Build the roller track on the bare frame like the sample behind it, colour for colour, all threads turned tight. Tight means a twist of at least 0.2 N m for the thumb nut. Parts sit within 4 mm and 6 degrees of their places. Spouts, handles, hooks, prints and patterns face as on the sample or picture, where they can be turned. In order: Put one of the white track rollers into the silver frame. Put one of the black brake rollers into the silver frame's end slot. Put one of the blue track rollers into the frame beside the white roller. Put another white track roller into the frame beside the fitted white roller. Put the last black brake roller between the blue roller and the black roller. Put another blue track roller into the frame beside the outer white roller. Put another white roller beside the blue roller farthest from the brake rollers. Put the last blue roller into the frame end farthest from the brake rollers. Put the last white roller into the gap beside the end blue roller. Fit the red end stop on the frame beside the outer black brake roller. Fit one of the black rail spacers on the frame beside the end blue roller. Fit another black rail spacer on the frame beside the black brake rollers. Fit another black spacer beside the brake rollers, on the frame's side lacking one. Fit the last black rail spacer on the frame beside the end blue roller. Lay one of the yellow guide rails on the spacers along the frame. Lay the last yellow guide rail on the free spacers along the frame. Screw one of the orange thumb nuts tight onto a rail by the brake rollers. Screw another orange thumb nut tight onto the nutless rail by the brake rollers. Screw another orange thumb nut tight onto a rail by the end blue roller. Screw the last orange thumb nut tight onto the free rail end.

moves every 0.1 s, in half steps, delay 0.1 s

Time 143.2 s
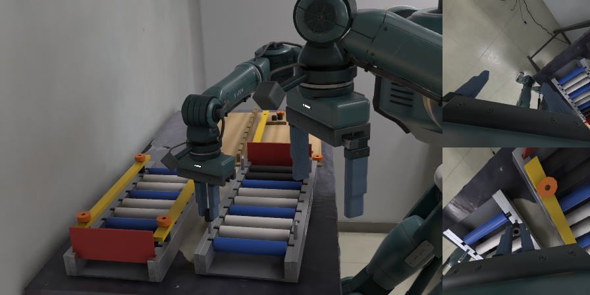C520 R488623492500600500418500557016e528561555 L528569401500600500464500593110e593547382

R500510500
R500510500
R500510500
R500510500
R500512500
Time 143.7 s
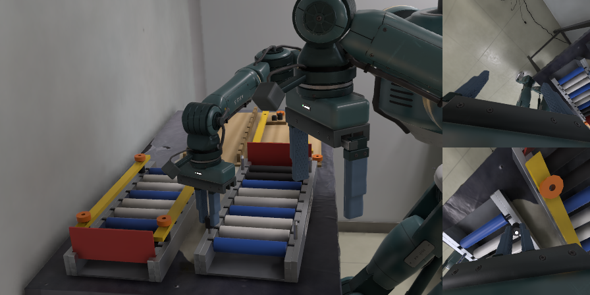C520 R488626493500600500418500557016e529563555 L528569401500600500464500593110e593547382

R500512500
R500512500
R500510500
R500508500
R500504500
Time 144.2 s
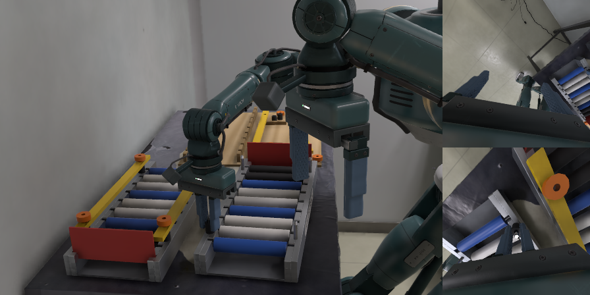C520 R488629493500600500418500557016e529564555 L528569401500600500464500593110e593547382

R500502500500500500511
hold
hold
hold
hold
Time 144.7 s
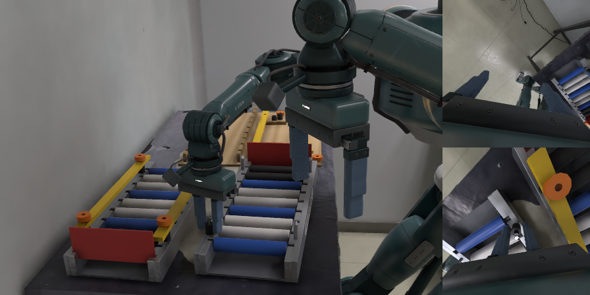C520 R488629493500600500418500557027e529564555 L528569401500600500464500593110e593547382

hold
R500486500
R500470500
R498446501
R500434500
R500440500
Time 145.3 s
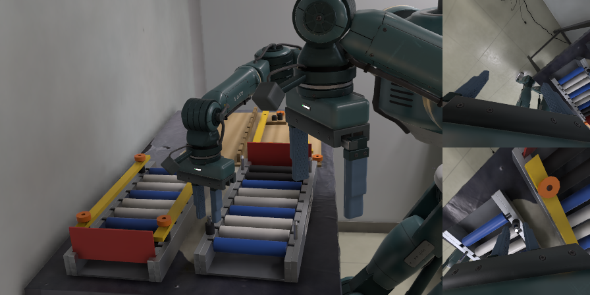C520 R488619493500600500418500557027e528559556 L528569401500600500464500593110e593547382

R500460500
R501482502
R500494500
hold
hold
R500500500 B500498495
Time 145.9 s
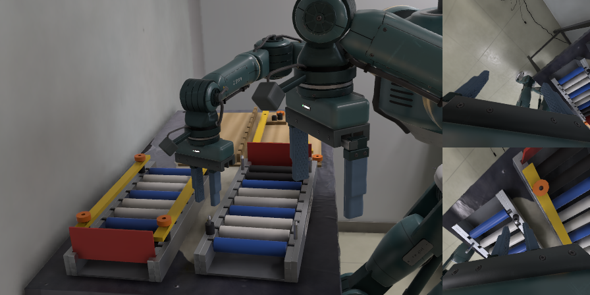C520 R488614493500600500418500557027e528556556 L528569401500600500464500593110e593547382

B501491481
B501483463
B502476450
B502475447
B502479456
